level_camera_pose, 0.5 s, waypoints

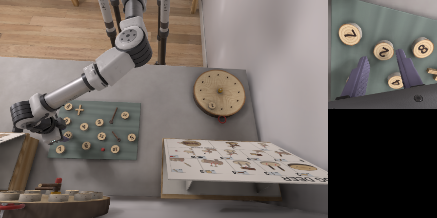R -364 721 184, 0 100 1, -42 -1 91, 41. Base. Camera 1558, 5 92 38, 100 -5 0
R409680296500600501458499591041 B500500500

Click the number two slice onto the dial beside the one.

R409688297500600501458499591041
